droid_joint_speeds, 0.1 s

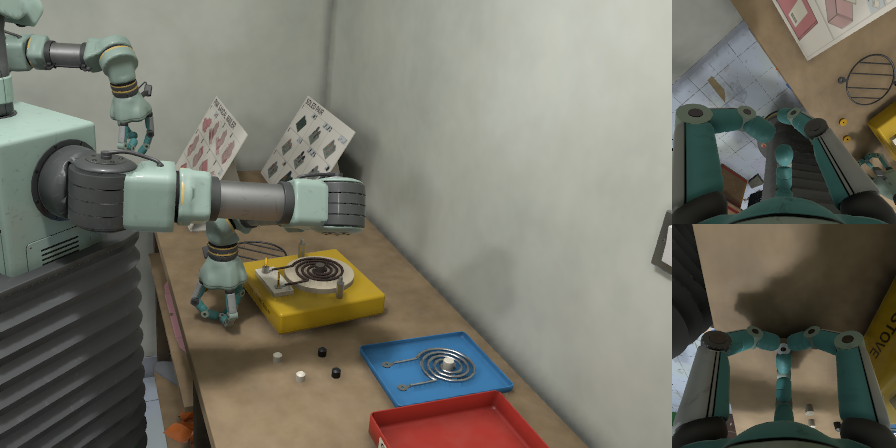R joints 84 45 -114 131 -138 86 -54, 345 -196 7, 0 0 -100, 49 -87 0, 11, tips 0 -14 132, 11 6 132, -12 7 131. L joints 105 44 -95 106 -123 102 -14, 536 216 239, 26 0 -97, 68 -71 18, 10, tips 0 -1 147, 16 -9 108, -17 -9 108. Torso joints 357. Base. Camera -585 -945 756, 81 44 -40, 50 -86 8

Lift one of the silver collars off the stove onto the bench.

[-0.01, 0.00, -0.01, 0.00, -0.02, 0.00, 0.01, 1.00, 0.000, 0.000, 0.000, 0.000, 0.000, 0.000, 0.000, 0.000, 0.000, 0.00, 0.00, 0.00, 0.00, 0.00, 0.00, 0.00, 0.93, 0.000, 0.000, 0.000, 0.000, 0.000, 0.000, 0.000, 0.000, 0.000, 0.000, 0.000, 0.000, 0.00]
